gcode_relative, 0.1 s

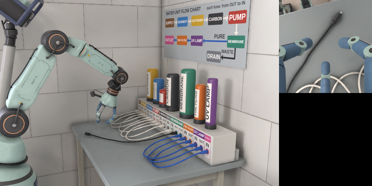R 378 106 100, -33 23 -92, 70 71 -7, 51, tips 0 -33 147, 29 16 146, -29 17 147. Base. Camera 4 -1270 523, 39 90 -20, 92 -39 0

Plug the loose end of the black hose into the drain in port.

G91 G1 X-8.4 Y7.0 Z-9.2 A1.5 B1.7 C-2.2 S51.1
